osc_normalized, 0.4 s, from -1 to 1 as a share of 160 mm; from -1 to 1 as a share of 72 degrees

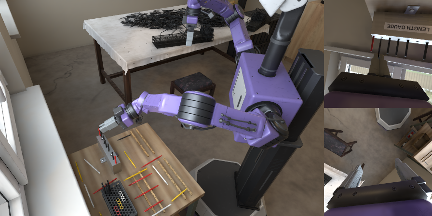R 368 -282 335, 0 0 -100, 0 100 0, 94. L 668 210 126, 78 44 -44, -49 87 0, 4. Camera 358 795 789, 9 -75 -65, -99 -16 4

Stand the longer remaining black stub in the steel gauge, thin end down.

[0.000, 0.000, 0.000, 0.000, 0.000, 0.000, -1.00, 0.003, -0.002, -0.159, -0.002, 0.007, 0.002, 1.00]
